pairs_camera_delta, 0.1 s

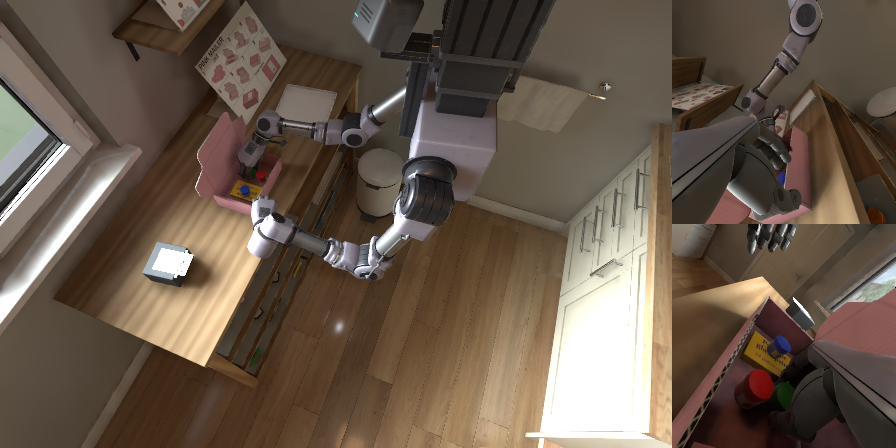R -326 -196 1535, -22 50 84, -54 65 -53, 29, tips 15 24 124, 22 68 125, 5 68 125, -12 43 55, -28 40 51. L -229 -35 1340, -24 6 97, -12 99 -9, 35, tips 15 -21 125, 23 -71 125, 5 -72 125, -13 -72 121, -33 -73 110. Base. Camera 1286, -2 -47 -88

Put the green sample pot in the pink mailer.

R: position x=+0 y=+0 z=+0 grip=+1 thumb thumb_x=+0 thumb_y=+0 thumb_z=+0 index index_x=+0 index_y=+1 index_z=+0 middle middle_x=+0 middle_y=+1 middle_z=+0 ring ring_x=+0 ring_y=-1 ring_z=+1 little little_x=+0 little_y=-1 little_z=+1 | L: position x=+0 y=+0 z=+0 grip=+1 thumb thumb_x=+0 thumb_y=+0 thumb_z=+0 index index_x=+0 index_y=+0 index_z=+0 middle middle_x=+0 middle_y=+0 middle_z=+0 ring ring_x=+1 ring_y=+1 ring_z=+0 little little_x=+0 little_y=+0 little_z=+0 | base forward=+0 left=+0 turn_left=+0.0
